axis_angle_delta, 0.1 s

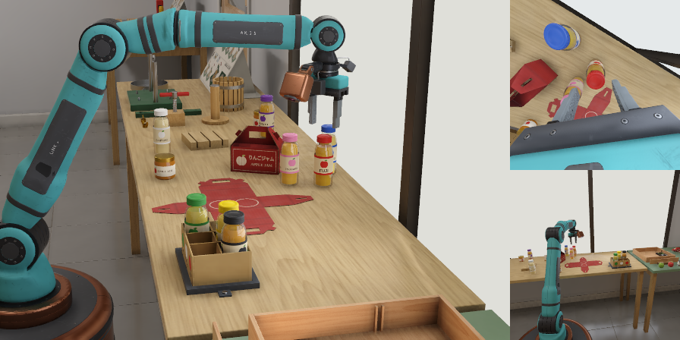R 877 84 174, 0 0 -100, 85 -52 0, 60. Base. Camera 898 -1810 656, -10 95 -31, 99 11 0

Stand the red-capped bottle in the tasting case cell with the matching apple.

position: 0.0 -0.2 0.0
base: 0.0 0.0 0.0
